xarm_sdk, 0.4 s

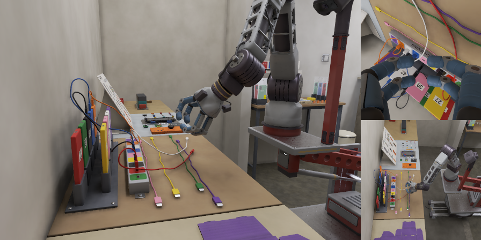R 823 234 128, 58 -43 -69, -12 79 -60, 18, tips 19 -17 130, 18 17 130, -18 17 131, -18 -17 131. Base. Camera 1008 976 310, -23 -95 -21, -97 23 0
arm.set_servo_cartesian([822.8, 234.3, 128.5, -139.0, 23.8, -151.8])
arm.set_gripper_position(121)
arm.move_thumb(18.7, -17.2, 130.5)
arm.move_index(18.4, 16.8, 130.5)
arm.move_middle(-18.4, 17.3, 130.5)
arm.move_ring(-18.4, -17.2, 130.6)
base.move(0.0, 0.0, 0.0)

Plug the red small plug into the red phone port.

arm.set_servo_cartesian([808.4, 212.5, 117.8, -171.0, 27.1, -202.6])
arm.set_gripper_position(120)
arm.move_index(18.4, 16.9, 130.2)
arm.move_middle(-18.4, 17.0, 130.4)
arm.move_ring(-18.4, -17.3, 131.2)
